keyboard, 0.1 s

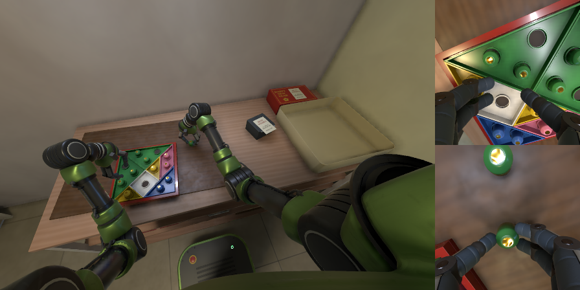R -145 675 524, 0 100 0, 99 0 -12, 23, tips 0 -22 146, 12 18 147, -12 18 147. L -406 593 312, 0 100 0, 27 0 96, 33, tips 0 25 145, 12 -25 146, -12 -25 147. Base. Camera 714, 0 80 60, 100 0 0

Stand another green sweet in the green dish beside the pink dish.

R> a7 r17 s2 x17 thumb 0 3 -1 index 0 -2 -1 middle 0 -2 0
